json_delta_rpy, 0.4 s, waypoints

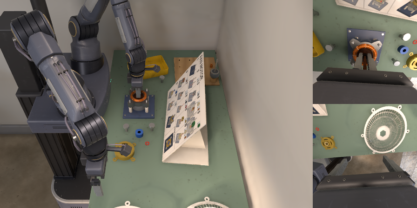R 231 -542 256, 0 0 -100, 0 -100 0, 110. L 315 -20 94, 0 0 -100, 0 -100 0, 14. Base. Camera 402 -1026 1086, 0 69 -73, 100 0 0

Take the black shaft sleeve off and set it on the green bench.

{"right": {"position": {"x": -0.1, "y": 0.1, "z": 0.0}, "rotation": {"roll": -0.1, "pitch": 0.0, "yaw": 0.0}}, "left": {"position": {"x": 1.0, "y": 4.0, "z": 89.4}, "rotation": {"roll": -0.1, "pitch": -0.1, "yaw": 0.0}, "grip": 0.00}, "base": {"forward": 0.0, "left": -0.1, "turn_left": 0.0}}
